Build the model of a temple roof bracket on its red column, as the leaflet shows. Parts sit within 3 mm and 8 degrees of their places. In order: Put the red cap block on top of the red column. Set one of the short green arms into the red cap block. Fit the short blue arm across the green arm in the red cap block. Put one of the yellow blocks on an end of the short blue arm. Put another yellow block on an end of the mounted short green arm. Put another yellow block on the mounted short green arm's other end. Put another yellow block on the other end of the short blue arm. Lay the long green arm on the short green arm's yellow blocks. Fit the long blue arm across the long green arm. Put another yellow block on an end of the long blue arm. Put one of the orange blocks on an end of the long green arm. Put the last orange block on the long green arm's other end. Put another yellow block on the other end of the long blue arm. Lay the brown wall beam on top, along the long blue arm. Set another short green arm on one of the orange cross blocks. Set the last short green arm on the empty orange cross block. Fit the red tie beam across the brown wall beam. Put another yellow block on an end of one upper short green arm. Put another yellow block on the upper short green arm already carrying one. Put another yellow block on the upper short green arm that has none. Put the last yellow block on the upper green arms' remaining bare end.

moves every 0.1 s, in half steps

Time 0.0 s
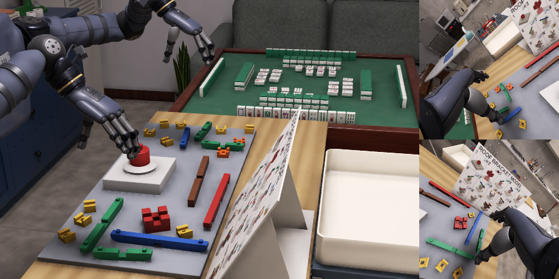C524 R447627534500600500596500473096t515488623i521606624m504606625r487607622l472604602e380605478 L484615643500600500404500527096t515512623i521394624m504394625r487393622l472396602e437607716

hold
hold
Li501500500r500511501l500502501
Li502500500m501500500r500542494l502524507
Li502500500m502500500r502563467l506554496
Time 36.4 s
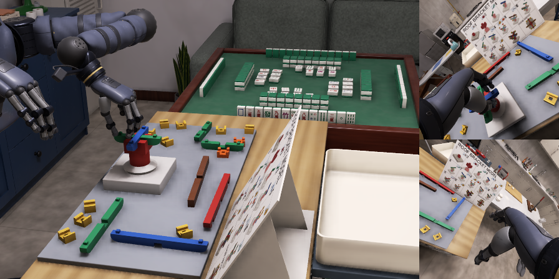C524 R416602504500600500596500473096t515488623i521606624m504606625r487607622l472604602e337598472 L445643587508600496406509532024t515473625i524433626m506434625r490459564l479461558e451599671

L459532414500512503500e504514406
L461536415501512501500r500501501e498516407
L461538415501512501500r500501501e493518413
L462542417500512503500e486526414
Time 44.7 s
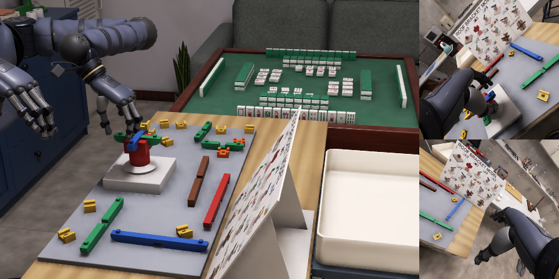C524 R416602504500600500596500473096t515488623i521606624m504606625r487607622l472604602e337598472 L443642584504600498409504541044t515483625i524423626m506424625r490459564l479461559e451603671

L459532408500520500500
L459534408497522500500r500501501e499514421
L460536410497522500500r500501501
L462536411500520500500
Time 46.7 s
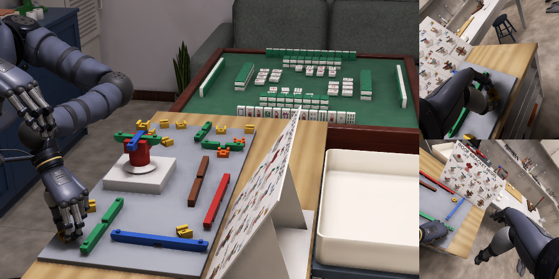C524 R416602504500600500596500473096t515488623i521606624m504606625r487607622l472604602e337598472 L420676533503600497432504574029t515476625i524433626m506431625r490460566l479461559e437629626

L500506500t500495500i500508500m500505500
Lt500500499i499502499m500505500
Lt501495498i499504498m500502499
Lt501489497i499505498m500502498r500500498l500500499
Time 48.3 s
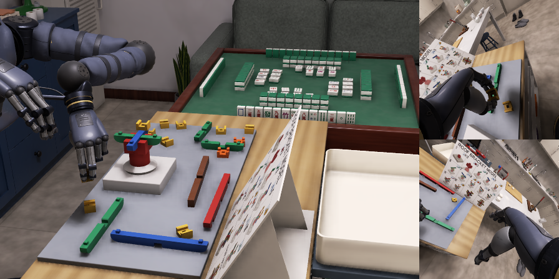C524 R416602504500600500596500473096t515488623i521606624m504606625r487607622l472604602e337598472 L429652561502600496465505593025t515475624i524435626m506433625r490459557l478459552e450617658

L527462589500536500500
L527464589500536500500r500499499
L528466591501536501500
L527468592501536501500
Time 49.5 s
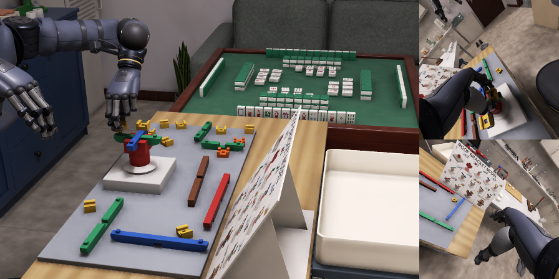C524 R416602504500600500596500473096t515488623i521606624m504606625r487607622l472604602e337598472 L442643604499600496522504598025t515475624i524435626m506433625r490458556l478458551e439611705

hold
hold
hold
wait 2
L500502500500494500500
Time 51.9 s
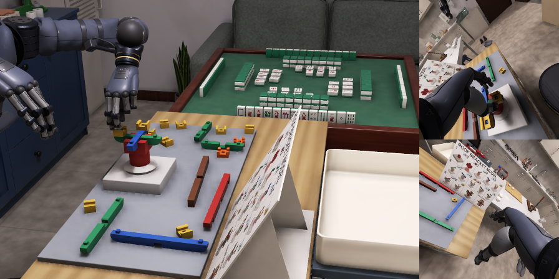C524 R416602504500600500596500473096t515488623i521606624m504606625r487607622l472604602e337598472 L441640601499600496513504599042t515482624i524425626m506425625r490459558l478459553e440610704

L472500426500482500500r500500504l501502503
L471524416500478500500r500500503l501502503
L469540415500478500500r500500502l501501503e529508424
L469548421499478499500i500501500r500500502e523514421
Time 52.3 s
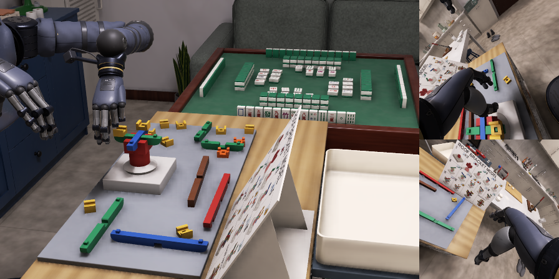C524 R416602504500600500596500473096t515488623i521606624m504606625r487607622l472604602e337597472 L435643584499600496498504600044t515483624i524423626m506424625r490460563l479461557e447610688

L471554425499478499500r500500502l500500502e518526421
L473562429499480499500r500500502e510538420
L477570436499484499500r500500502e504544430
L479574446499486499500
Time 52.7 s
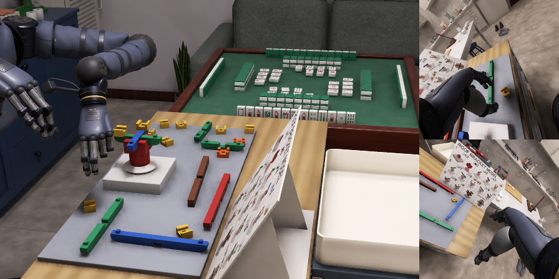C524 R416602504500600500596500473096t515488623i521606624m504606625r487607622l472604602e337598472 L429657569501600496484504599044t515483624i524424626m506424625r490460565l479461559e449617671

L486566465500490500500
L494550483500494500500
L498528496
hold
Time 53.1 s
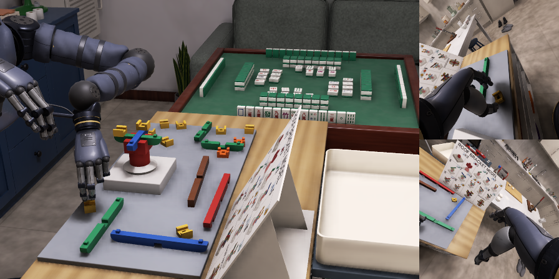C524 R416602504500600500596500473096t515488623i521606624m504606625r487607622l472604602e337598472 L427668563501600496478504598044t515483624i524424626m506424625r490460566l479461559e448625666

hold
hold
L500518500t500496500i500505500m500504500
L500536500t500495500i500506500m500505500
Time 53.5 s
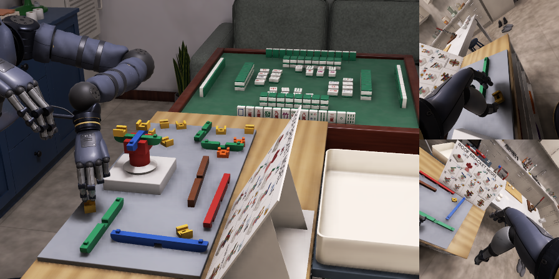C524 R415602504500600500596500473096t515488623i521606624m504606625r487607622l472604602e337598472 L427669563501600496478504598042t515482624i524425626m506425625r490460566l479461559e448626666

L500542500t500495500i500507500m500505500
L500534500t500496500i500507500m500505500
L500520500t500496500i500507500m500505500
L500506500t500496500i500507500m500505500
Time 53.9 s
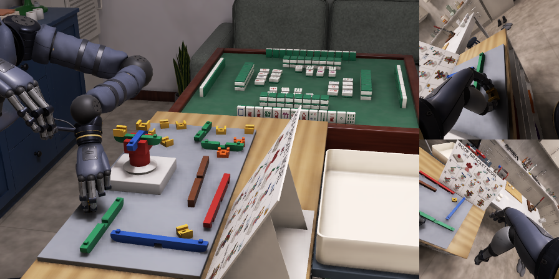C524 R416602504500600500596500473096t515488623i521606624m504606625r487607622l472604602e337598472 L427676563501600496478504598029t515477625i524434626m506432625r490460566l479461559e446630666

Lt500501500i499502499m500505500
Lt500498500i499503499m500501500
Lt501493499i499505499m500501499r500500499
Lt501487498i499506499m500502499r500500497l501499498
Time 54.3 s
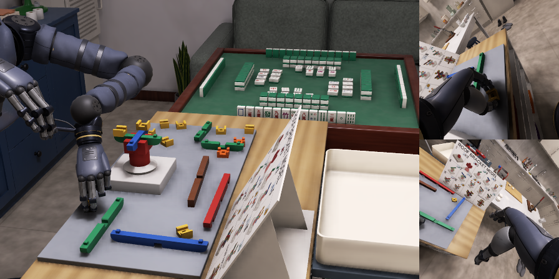C524 R416602504500600500596500473096t515488623i521606624m504606625r487607622l472604602e337598472 L427676563501600496478504598027t515477625i524436626m506434625r490460566l479461559e446630666

L500498500t501486497i499507498m500504498
L500488500r500500497l501499497
L501472501t501487497i499509498m500506498r500500497
L506450505500504500500r500500497l500500498e512464508
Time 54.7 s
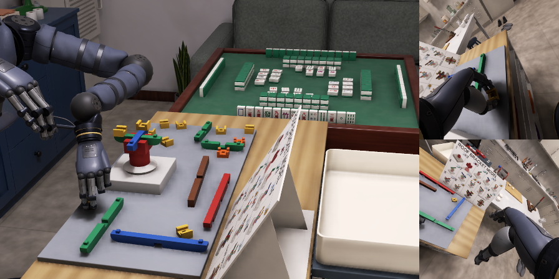C524 R416602504500600500596500473096t515488623i521606624m504606625r487607622l472604602e337598472 L427674564501600496478504598025t515475625i524436626m506434625r490460562l479460556e447628666

L512430514500506500500r500500497l500500498e513450515
L524422524500508500500e513442531
L536422535500512500500r500499497l500499498
L546428542500516500500
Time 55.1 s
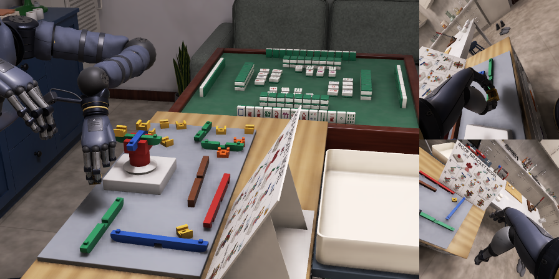C524 R415602504500600500596500473096t515488623i521606624m504606625r487607622l472604602e337598472 L432658568501600496485505599025t514476625i524437626m506434625r490460559l479460554e449617672

L550434549500518500500
L555442553499518501500t502486497r499499498l500499498
L559446554499518501500
L561452558500520500500
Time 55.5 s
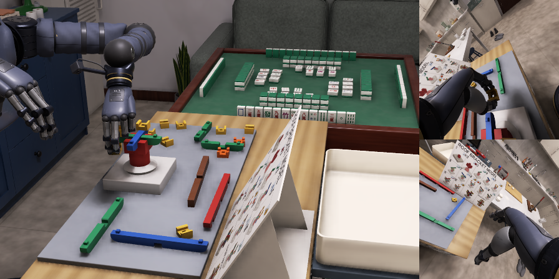C524 R415602504500600500596500473096t515488623i521606624m504606625r487607622l472604602e337598472 L444645579500600495498505600025t514476625i524437626m506434625r490458556l478459551e448610685

L562460559501522501500m500505499r500498499
L565470562501522501500
L565480562500522500500
L558502555501520499500
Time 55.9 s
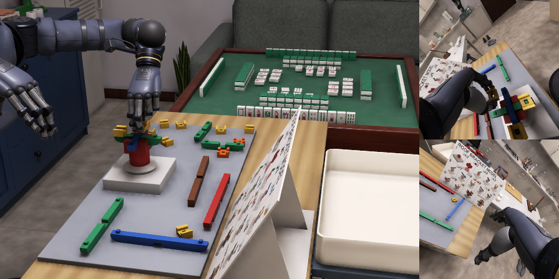C524 R416602504500600500596500473096t515488623i521606624m504606625r487607622l472604602e337598472 L458638593499600495514505599025t515476625i524437626m506434626r490457556l478458551e445609693

L545524543501516499500
L527528524500510500500
L509520508
L500508500501500499500
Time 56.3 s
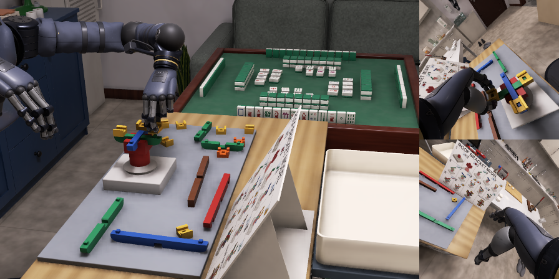C524 R416602504500600500596500473096t515488623i521606624m504606625r487607622l472604602e337598472 L465642599499600495522505597025t515476625i524437626m506434626r490457556l478458551e444612695

L499504499
hold
hold
hold
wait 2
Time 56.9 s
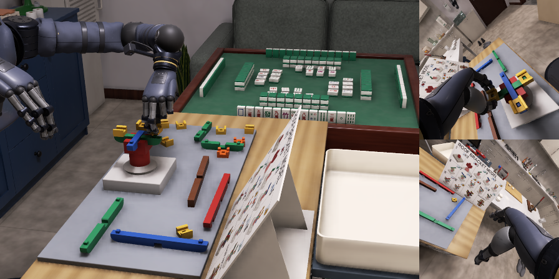C524 R416602504500600500596500473096t515488623i521606624m504606625r487607622l472604602e337598472 L465643599499600495522505598025t515476625i524437626m506434626r490457556l478458551e444612695

L500500497501492501500
L501500496503486503500t503486497m499505498
L500500497501488501500
L501504499
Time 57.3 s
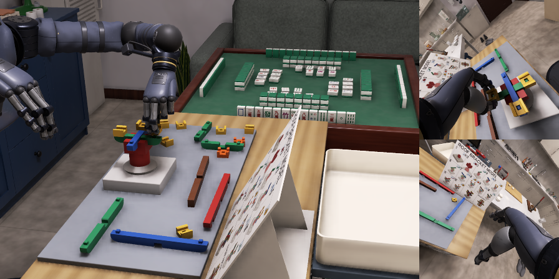C524 R416602504500600500596500473096t515488623i521606624m504606625r487607622l472604602e337598472 L465643598498600497515504599025t515476625i524436626m506435625r490457556l478458551e444611695

L500508500
L499510501
L499510501e499496504
L497508503500498500500
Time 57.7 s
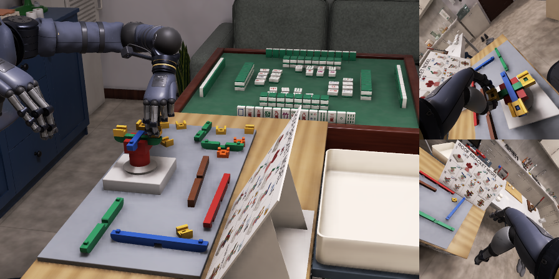C524 R416602504500600500596500473096t515488623i521606624m504606625r487607622l472604602e337598472 L465645598499600497514504599025t516476625i524436626m506435625r490457556l478458551e444611695

hold
hold
L500500500
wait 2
L500502500t500493499i499504499m500502500
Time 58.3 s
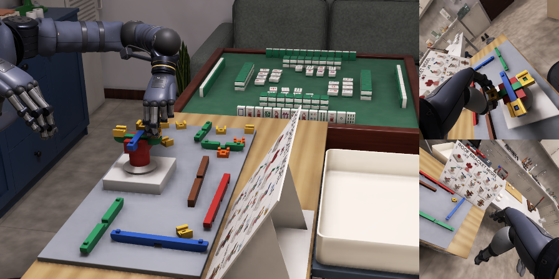C524 R416602504500600500596500473096t515488623i521606624m504606625r487607622l472604602e337598472 L464645598499600496513504599025t516476625i524436626m506435625r490457556l478458551e444611696

Lt499500500i500501500m500501500
Lt500501500i500498500m500499500
L500496500t501502500i500497500m500497500
L500480500t501503500i500496500m500496500
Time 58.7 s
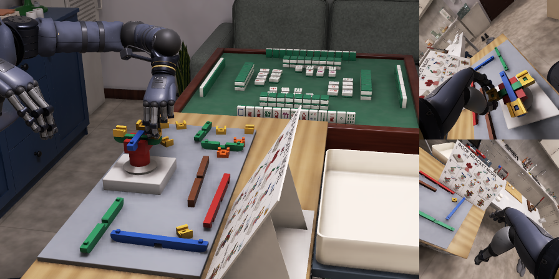C524 R416602504500600500596500473096t515488623i521606624m504606625r487607622l472604602e337598472 L464645598499600497513504599029t515478625i524434626m506433626r490457556l478458551e444611696

L500462506500498500500t500507499i500489499m500492499r500501502l500501501
L500462530500486500500t500505499i500489499m500492499r500504504l501503503
L501474558500476500500t499502500i500493499m500494500r500501505l501502505
L500496581500468500500r500501503
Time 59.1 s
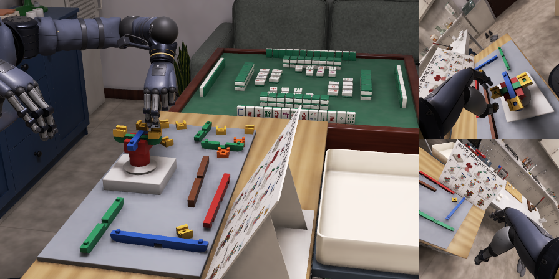C524 R416602504500600500596500473096t515488623i521606624m504606625r487607622l472604602e337598472 L465638604499600497504504600045t515484624i524423625m506424625r490459559l479461554e441608702

L501516591500462500500r500499504l500500502
L502530593500460500500r500499503l500500502
L501536591500462500500r500499503
L501542588500464500500r500500502l500500502
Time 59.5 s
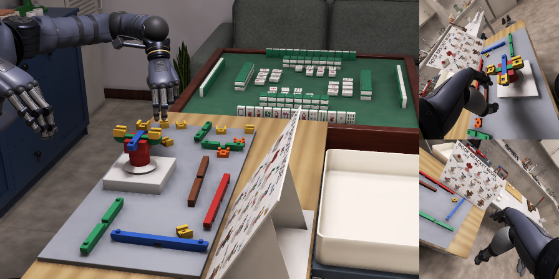C524 R416602504500600500596500473096t515488623i521606624m504606625r487607622l472604602e337598472 L465644624500600496475504597045t515483625i524423625m506423625r490458564l478461557e427609720

L503546586500464500500
L501550585500466500500r500501501l501500502
L501552582500466500500r500501501
L501560576501468499500
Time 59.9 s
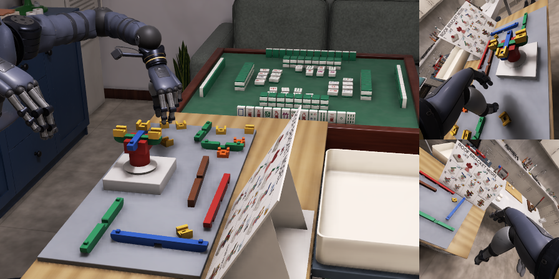C524 R416602504500600500596500473096t515488623i521606624m504606625r487607622l472604602e337598472 L466655643501600496451504587045t515483625i524423625m506423625r490459565l479461559e411608733

L502564569501472499500r500501501
L502558548500480500500
L501546525500488500500
L501526511
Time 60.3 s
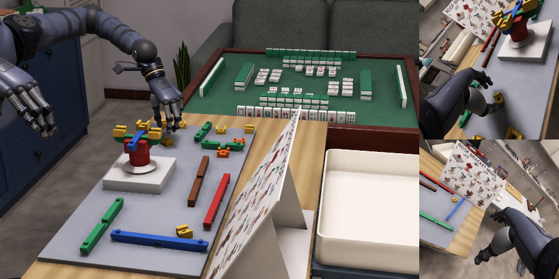C524 R415602504500600500596500473096t515488623i521606624m504606625r487607622l472604602e337598472 L466667653502600496438505578045t515483625i524423625m506423625r490460566l479461560e403607737

hold
L500500500
hold
L500502500t500495500i500504500m501504500
L501518499t500494500i500505500m501505500
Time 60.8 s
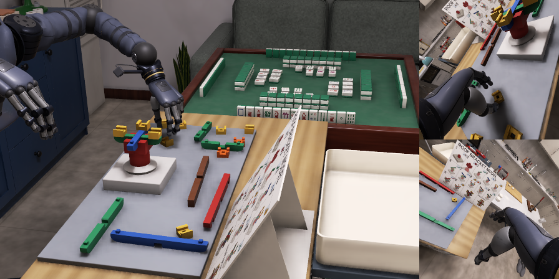C524 R415602504500600500596500473096t515488623i521606624m504606625r487607622l472604602e337598472 L466668654503600497437504578043t515482625i524424625m506424625r490460566l479461560e403607738

L501536499t500494500i500505500m500505500
L500540500t500495500i500505500m500505500
L500534500t500495500i500505500m500505500
L500518500t500494500i500505500m500505500
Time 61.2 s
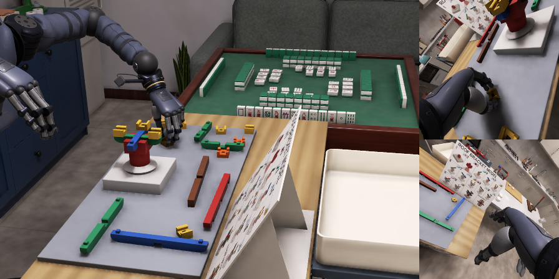C524 R416602504500600500596500473096t515488623i521606624m504606625r487607622l472604602e337598472 L466676654502600496437504578029t515475625i524431625m506431625r490460566l479461560e405609737

L500506500t500497500i500505500m500505500
Lt500496499i499501500m500501500
Lt501491497i499502499m500503498r500499498l500500499
L500500500t501486497i499504499m500504498r500500497l500500497
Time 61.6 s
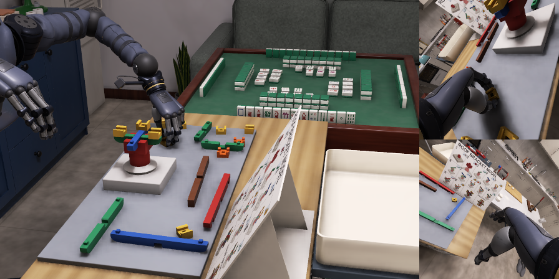C524 R415602504500600500596500473096t515488623i521606624m504606625r487607622l472604602e337598472 L466676654503600496437504578026t515474625i524432626m507433626r490460566l479461559e405609737

L500488500t501487497m499505498r500500497
L500472500i499506498m499506498r500500497l501500497
L498448493500498500500r500500497
L495426479500494500500r500500497l501499498
